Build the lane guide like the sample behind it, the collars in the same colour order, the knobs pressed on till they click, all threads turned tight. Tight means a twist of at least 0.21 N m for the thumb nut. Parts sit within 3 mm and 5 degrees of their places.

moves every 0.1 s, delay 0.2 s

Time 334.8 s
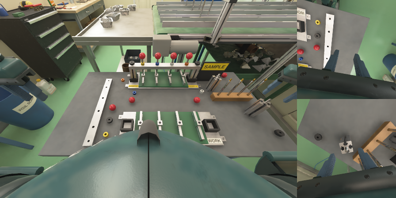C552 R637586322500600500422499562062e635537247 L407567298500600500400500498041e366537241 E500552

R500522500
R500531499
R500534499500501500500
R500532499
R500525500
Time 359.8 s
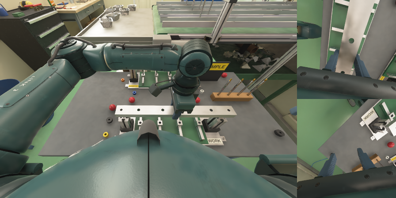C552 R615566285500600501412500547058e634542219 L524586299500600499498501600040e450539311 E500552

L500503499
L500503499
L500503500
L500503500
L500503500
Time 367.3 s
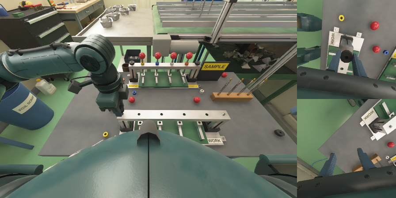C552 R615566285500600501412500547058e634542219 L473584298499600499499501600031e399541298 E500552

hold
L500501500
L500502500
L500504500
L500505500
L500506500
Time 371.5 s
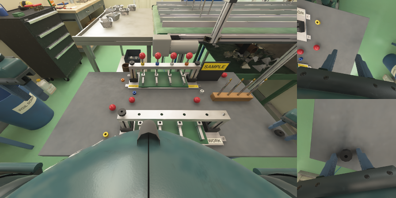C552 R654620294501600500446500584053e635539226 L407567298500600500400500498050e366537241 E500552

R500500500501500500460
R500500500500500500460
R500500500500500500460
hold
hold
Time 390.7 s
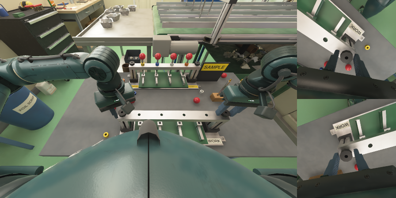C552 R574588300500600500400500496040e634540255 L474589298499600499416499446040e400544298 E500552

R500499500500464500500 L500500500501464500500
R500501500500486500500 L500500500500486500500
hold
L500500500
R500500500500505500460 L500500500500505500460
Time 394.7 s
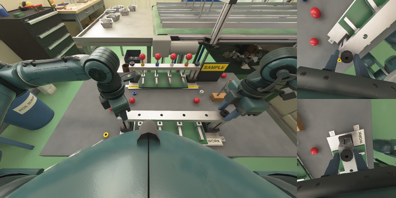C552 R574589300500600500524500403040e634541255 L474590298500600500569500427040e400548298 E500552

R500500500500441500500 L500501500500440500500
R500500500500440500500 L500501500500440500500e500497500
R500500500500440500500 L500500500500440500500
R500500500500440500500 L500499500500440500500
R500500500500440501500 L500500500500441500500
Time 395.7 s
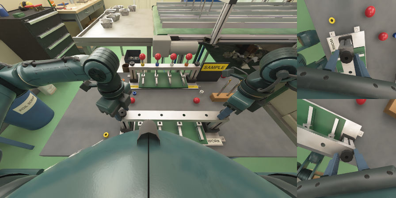C552 R574589300500600501564499576040e634541255 L474590298500600500517500599040e400548298 E500552

R500500500500440501500 L500500500500440500500
R500500500500440501500 L500500500500440500500
R500500500500441500500 L500500500500440500500
R500500500500440500500 L500500500500440500500e499499500
R500500500500440500500 L500500500500440500500
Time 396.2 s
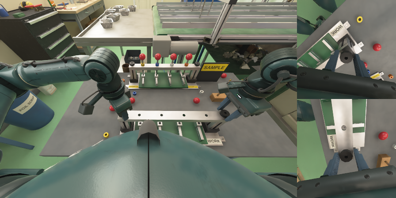C552 R574589300500600501472499596040e634541254 L474590298500600500427500569040e400548298 E500552

R500500500500439500500 L500500500500439500500
R500500500500440500500 L500500500500440500500
R500500500500440500500 L500500500500440500500e498497500
R500500500500440500500 L500500500500440500500
R500500500500440500500 L500500500500440500500
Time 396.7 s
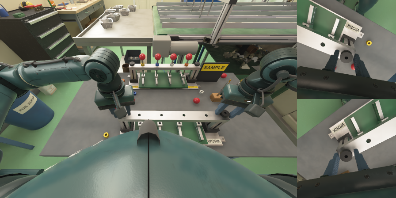C552 R574589300500600500402500519040e634542254 L474590298499600499406499467040e400548298 E500552

R500500500500445500500e501498500 L500500500500445500500
R500500500500464500500 L500500500500464500500
R500500500500486500500 L500500500500486500500
hold
hold
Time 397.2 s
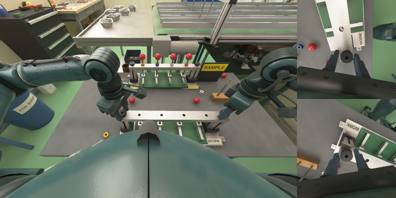C552 R574589300500600500422500437040e634541255 L474590298499600499465499407040e400547298 E500552

R500500500500525500460 L500500500500525500460
R500500500500549500500 L500500500500549500500
R500500500500560500500 L500500500500560500500
R500500500500560500500 L500500500500560500500
R500500500500560500500 L500500500500560500500
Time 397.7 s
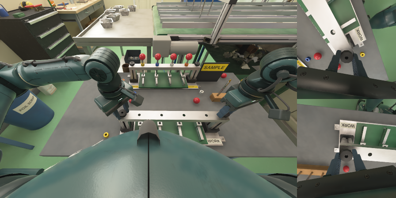C552 R574589300500600500401500488030e634542255 L474590298499600499421499439030e400548298 E500552

R500500500500559500500 L500500500500559500500
R500500500500561500500e500497501 L500500500500561500500e499497500
R500500500500561500500 L500500499500561500500
R499500500500559500500 L499500499499559500500
R499500500499559500500 L499500500499559500500
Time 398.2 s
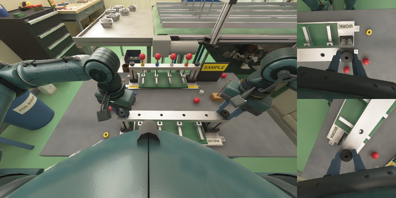C552 R574589300500600501436499577030e634541254 L474590298500600500406500534030e400547298 E500552

R499500500499560500500 L499500500499560500500
R499500500500560500500 L499500500500560500500
R499500500500560500500 L499500500500560500500
R499500501500560500500 L499500500500560501500
R500500501500559500500 L499500500500559501500
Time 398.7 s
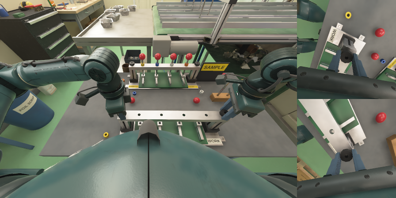C552 R574589300500600500539500592030e634541254 L474590298500600500487500599030e400548298 E500552

R500500501500560500500 L499500500500559500500e501496500
R500500501500560500500e500497501 L499500500500560500500
R500500501500560500500 L499500500500561501500
R500500501500560500500 L499500500500560501500
R500500501500561500500 L499500501500560501500
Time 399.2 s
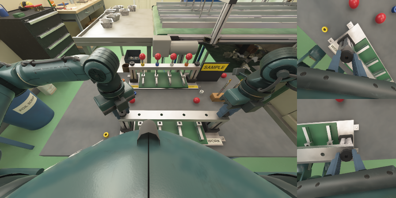C552 R574589300500600500600500508030e634541255 L474590298500600500582500557030e400547298 E500552

R500500501501560500500 L499500501500560501500
R500500501501560500500 L499500501500560501500
R500500501500560500500 L500500501500559501500
R500500501500561500500 L500500501501560500500
R501500501500560500500 L500500500501560500500
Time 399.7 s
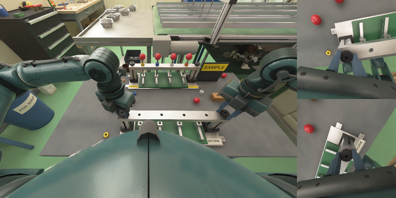C552 R574589300500600500552500414030e634541255 L474590298500600499588499452030e400548298 E500552

R501500501500555500500 L500500500501556500500
R501500501500536500500 L500500501500536500500
L500500501500513500500
R500500500500503500500
hold
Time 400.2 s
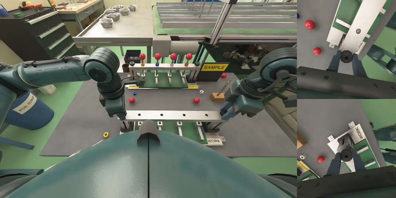C552 R574589300500600500468500405030e634542255 L474590298500600499521499402030e400548298 E500552

hold
R501500500500475500510e500496500 L500500500501476500510e499496500
R501500500500451500500 L500500500501451500500
R500500500500441500500 L500500501500441501500
R500501500500441500500 L500500500500441500500
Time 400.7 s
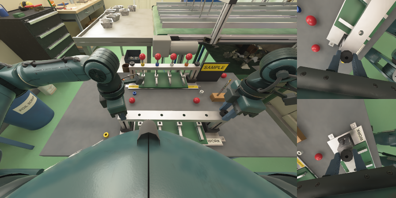C552 R574589300500600500491500400038e634541255 L474590298500600500543500410034e400548298 E500552

R500500500500440500500 L500500500500440500500
R500500500500440501500 L500500500500440500500
R499500500500440501500 L500500500500441500500e499498500
R500500500500441500500 L500500500500441500500
R500500500500440500500 L500500500500440500500
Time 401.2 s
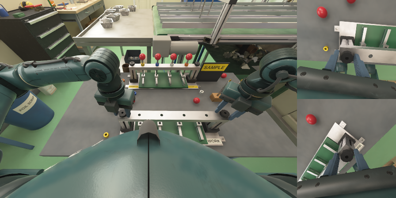C552 R574589300500600500584500446040e634541255 L474590298500600499600500497040e400548298 E500552

R500500500500439500500 L500500500500440500500
R500500500500440501500 L500500500500440500500
R500500500500440501500e501498499 L500500500500439500500
R500500500500441500500 L500500500500441500500
R500500500500440500500 L500500500500441500500e499497500
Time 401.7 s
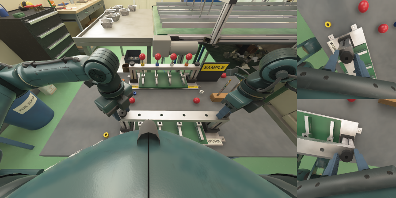C552 R574589300500600500586500552040e634542255 L474590298500600500548500588040e400548298 E500552

R500500500500440500500 L500500500500440500500
R500500500500440501500 L500500500500440500500
R500500500500441501500 L500500500500441500500
R500500500500440500500 L500500500500440500500
R500500500500440500500 L500500500500440500500e499499500
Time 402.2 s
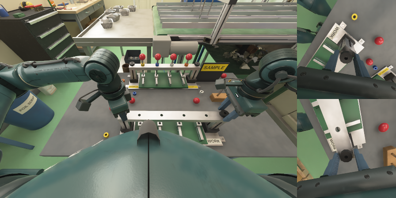C552 R574590300500600500482500598040e634542255 L474590298500600500435500576040e400548298 E500552

R500500500500439500500 L500500500500440500500
R500500500500440501500 L500500500500440500500
R500500500500441500500 L500500500500440500500
R500500500500440500500 L500500500500440500500e498499500
R500500500500440500500e501497501 L500500500500440500500
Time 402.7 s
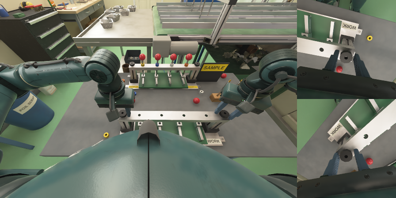C552 R574590300500600500408500539040e634542255 L473591298499600500401499487040e400548298 E500552

R500500500500439500500 L500500500500440500500
R500500500500444500500 L501500500500445500500
R500500500500465500500 L500500500500465500500
R500500500500487500500 L500500500500486500500
hold
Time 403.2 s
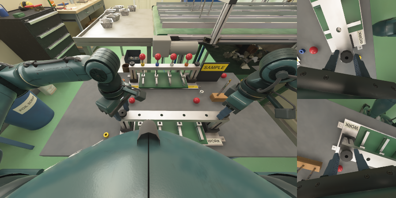C552 R574589300500600500420500440040e634541255 L474590298499600499460499408040e400548298 E500552

hold
R500500500500524500460 L500500500500525500460
R500500500500549500500 L500500500500549500500
R500500500500560500500 L500500500500559500500
R500500500500559500500 L500500499500559500500e498497500
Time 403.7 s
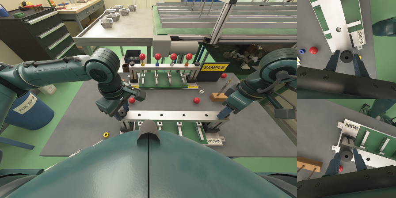C552 R574589300500600500410500456032e634541255 L474590298499600499444499417033e400548298 E500552

R500500500500560500500 L500500499500561499500
R500500500500560500500 L500500499500560500500
R500500500500560500500 L500500500500560500500
R500500500500560500500 L500501500499560500500
R500500500500560500500 L499501500499560500500
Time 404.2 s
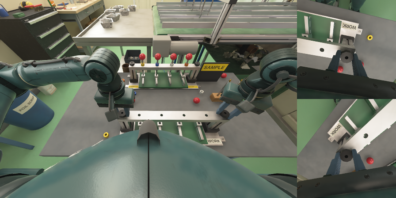C552 R574589300500600500420500560030e634542254 L474590298499600500401499512031e400548298 E500552

R499500500500560500500e500497502 L499500500500560500500
R499500501500560500500 L499501500500560500500
R500500501500560500500 L499501500500560501500
R500500501500560500500 L499501500500560501500
R499500501500561500500 L499501500500560501500e499498500
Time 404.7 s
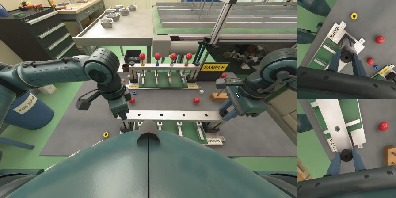C552 R574589300500600501517499599030e634541254 L474590298500600500465500594031e400548298 E500552

R499500501500561500500 L499501500500560501500
R500500501500560500500 L499501501500561501500
R500500501500559500500 L499501501500560501500
R500500501500561500500 L499501501500560501500
R500500501500560500500 L499501501500559501500
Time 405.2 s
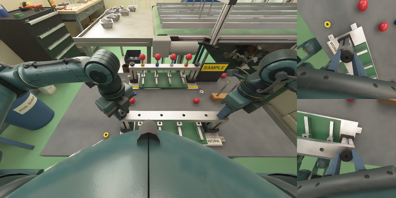C552 R574590300500600500596500529030e634541254 L474591298500600499568500573031e400548298 E500552

R500500500500500500500 L500500500500500500500
hold
hold
hold
hold
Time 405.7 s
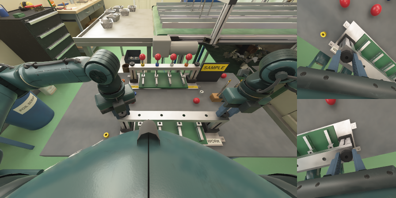C552 R574590300500600500600500498031e634542254 L474591298500600500588500548031e400549298 E500552

L500500501500503500500
L500500501500521500500
L500500500500540500500
L500500501500549500500
L500500501500551500500
L501500501500552500500
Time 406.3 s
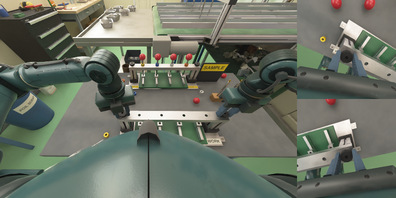C552 R574590300500600500600500498031e634542254 L474591298500600499599500512031e400549298 E500552

L501500501500550500500
R500500500500500500500 L500500499500487500500
hold
hold
hold
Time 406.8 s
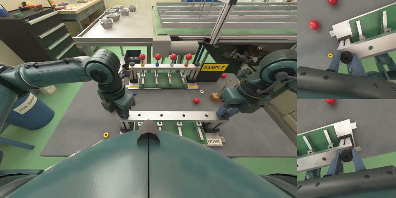C552 R574590300500600500600500498031e634542254 L474591298500600499592500461029e400549298 E500552

hold
R500500500500500500514 L500500500500501500516
hold
hold
hold
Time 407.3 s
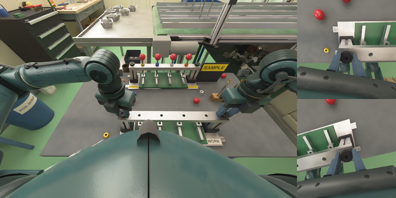C552 R574590300500600500600500498032e634542254 L474591298500600499597500477033e400549298 E500552

hold
hold
R500488500 L499487500500499500500e499488501
R501477502500497500500 L497475500500497500500e498474501
R505475509500486500500 L489473500500485500500e490473495
R509480515500473500500 L480478500500472500500e481481487
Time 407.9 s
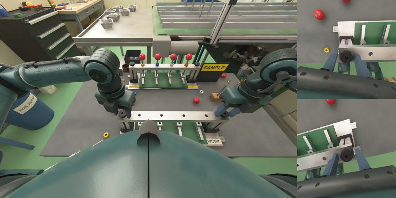C552 R574587300500600501600500499045e634541255 L473587298500600499598500478045e400544298 E500552

R511488519500466500500 L475486501500464500500e476490483
R512495521500462500500 L472492501500460500500e475493478
R513500521500461500500 L472496501499459500500e475494476
R513499522500460500500 L472495501500459500500e476495475
R513499521500460500500 L472495501500459500500
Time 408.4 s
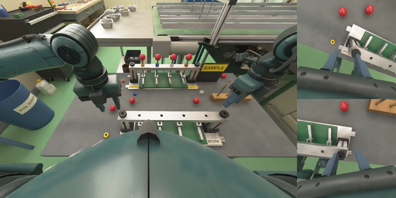C552 R579580308500600500590500544045e633541258 L463579298500600500596500527045e390538291 E500552

R513500521500461500500 L472495501500460500500
R514499522501461500500 L472495501499459501500
R513499522501460500500 L472495501500459501500
R512499521500461500500 L473495501500460500500
R513499521500460500500 L472495501500459500500
